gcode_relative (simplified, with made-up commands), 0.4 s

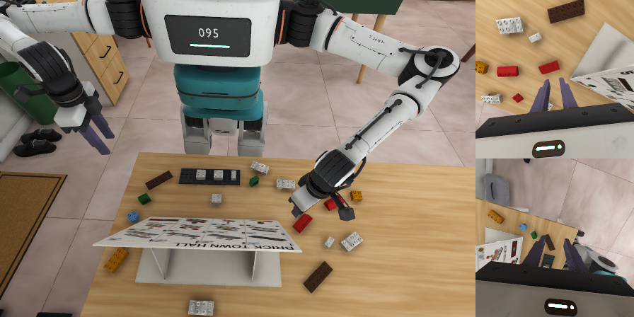R 319 -298 217, 0 0 -100, -99 -17 0, 48. L 429 284 89, -4 -3 -100, 62 -79 0, 25. Base. Camera 697 110 741, -56 -4 -83, -8 100 1

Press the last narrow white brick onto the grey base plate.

T2 G91 G1 X46.5 Y70.1 Z-9.2 A1.1 B-1.7 C10.1 S25.4
